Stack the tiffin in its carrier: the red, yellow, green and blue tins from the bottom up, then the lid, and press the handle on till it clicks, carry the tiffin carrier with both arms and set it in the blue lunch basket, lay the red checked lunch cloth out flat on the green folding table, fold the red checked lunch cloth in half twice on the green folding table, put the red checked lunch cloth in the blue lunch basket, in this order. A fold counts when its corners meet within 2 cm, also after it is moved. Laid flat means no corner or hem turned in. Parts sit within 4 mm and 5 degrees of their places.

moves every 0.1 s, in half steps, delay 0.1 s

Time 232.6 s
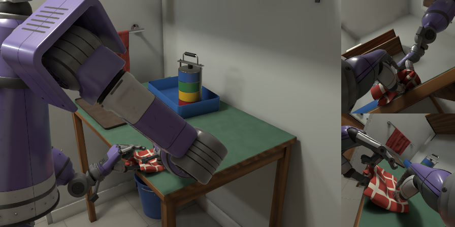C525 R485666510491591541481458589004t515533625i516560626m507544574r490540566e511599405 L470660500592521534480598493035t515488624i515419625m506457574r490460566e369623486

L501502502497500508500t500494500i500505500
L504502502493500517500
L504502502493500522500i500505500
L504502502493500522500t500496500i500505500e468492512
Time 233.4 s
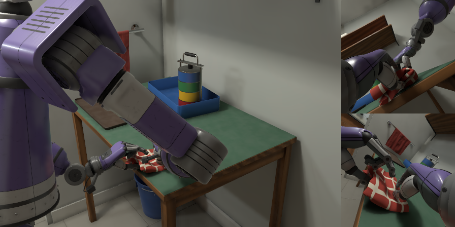C525 R485666510491591541481458589004t515533625i516560626m507544574r490540566e511599405 L471662500583547531456588483021t515479624i515429626m506457574r490460566e359621487

L501502502493500522500t500496500i500506500
Rt500498500 L501504502493500522500t500496500i500506500
L501502502492500521500t500496500i500506500
L502502499492500521500t500495500i500506500
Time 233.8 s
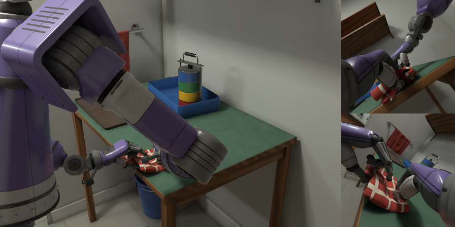C525 R485667510491591541481458589004t515533624i516560626m507544574r490540566e511599405 L471663501574561528443580479013t515474624i515436626m506457574r490460566e355620484

L499502498t500495500i500506500
L496504498498500504500t500495500i501506500
L496506501t500495500i501506500
L496506498t500495500i501506500
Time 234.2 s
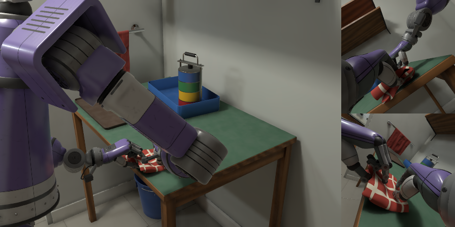C525 R485667510491591541481458589005t515533624i516560626m507544574r490540566e511599405 L470664500571565526439576477004t515468625i516443626m506457574r490460566e354621481

L496504498t500495500i501506499
L496504498t500495500i501507499
L497504500t500495500i501506498
L497504500t500494500i500504499
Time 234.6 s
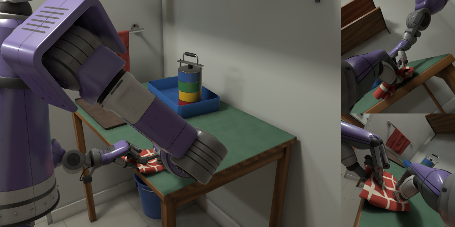C525 R485666510491591541481458589005t515532624i516560626m507544574r490540566e511599405 L470665500571565526439576477000t515464625i517449625m506457574r490460566e353620482

Lt500493499
Rt500499501 Lt500492499
Li500502499
Lt501485495i502513496m500500499r500500499
Lt503475489i505523489m500500497r500500497
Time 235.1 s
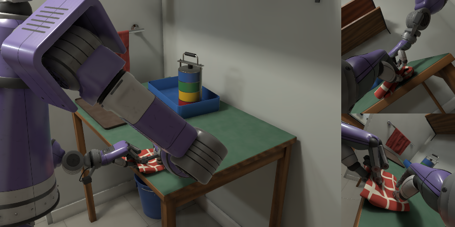C525 R485666510491591541481458589004t515533625i516560626m507544574r490540566e511599405 L469665500571565527439576477000t515462626i516448626m506457574r490460566e353620482

Lt504467484i506530484
Lt504468485m500500497r500500497
Lm500500497r500500497
Lm500500497
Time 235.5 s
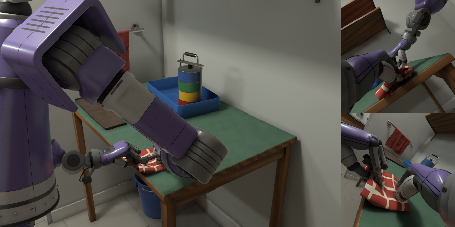C525 R485666510491591541481458589004t515533625i516560626m507544574r490540566e511599405 L469665500571565527439576477000t515461625i517447626m506456570r490460562e353620482

Lm500500497r500500497
Rt500498500 Lm500500497r500499497
Lm500500497
Lm500500497r500499497
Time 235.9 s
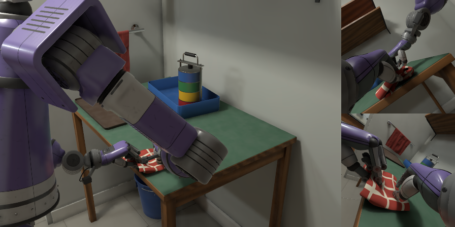C525 R485666510491591541481458589004t515533624i516560626m507544574r490540566e511599405 L469665500571565527439576477000t515461625i517447626m506456566r490459558e353620482

Lm500500497r500499498
Lm500499498
Lr500499499
Lm500499499
hold
R502494499
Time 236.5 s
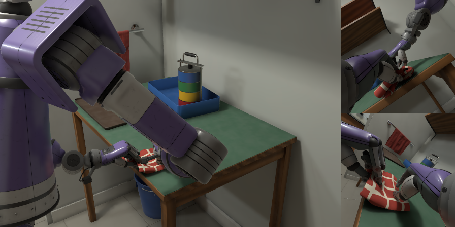C525 R485666510491591541481458589004t515533624i516560626m507544574r490540566e511599405 L470665500571565527439576477000t515461625i517447626m506455563r490457556e353620482

R503482497
R506468495t500499500
R509460489t500501500
R517458477
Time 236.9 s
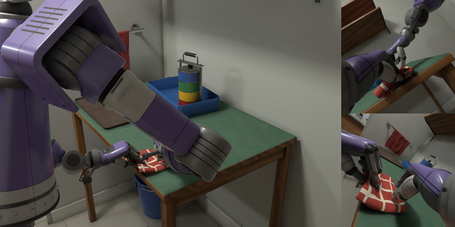C525 R485662509491591541481458589006t515531625i516560626m507544574r490540566e513596404 L470665500571565527439576477000t515461625i517447626m506455563r490457556e353620482

R526454469
R529458466
R524468473
R514482482500498500500 Le499502490
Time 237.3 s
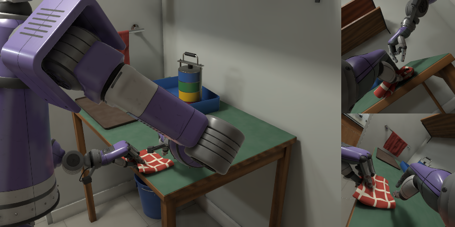C525 R491653502491591541481458589005t515532625i516560626m507544574r490540566e519587397 L470665500571565527439576477000t515461625i517447626m506455563r490457556e353620482

R506492495 Le499504469
R502498499 Le502506453
Le503506452
Le504506456
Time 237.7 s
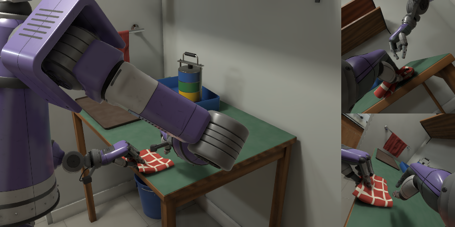C525 R492652501491591541480458588005t515532625i516560626m507544574r490540566e520585397 L470665500571565526439576477000t515461625i517447626m506455563r490457556e354621474

Le505504461
Le507502462
Le508502466
Le509502468
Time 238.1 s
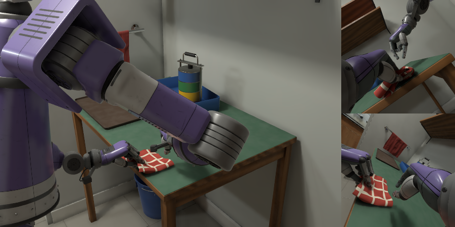C525 R492652501491591541480458588005t515532625i516560626m507544574r490540566e520585397 L470665500571565526439576477000t515461625i517447626m506455563r490457556e355622467

Le509502471
Le509500471
Le510500472
R505498496501502502500 L501490502500500503500
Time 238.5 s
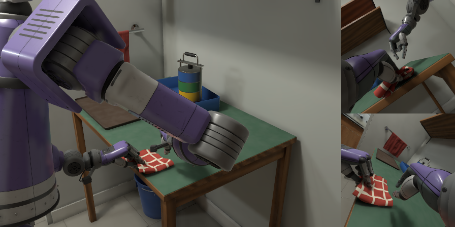C525 R492651501491591541480458588005t515532625i516560626m507544574r490540566e520585397 L470665500571565526439576477000t515461625i517447626m506455563r490457556e357622461

R511498491503502500500 L504478502
R521498481506502500500 L507468505498500504500
R527496473508504501500 L507464505498500504500
R538496464510506502500 L511458509498500507500
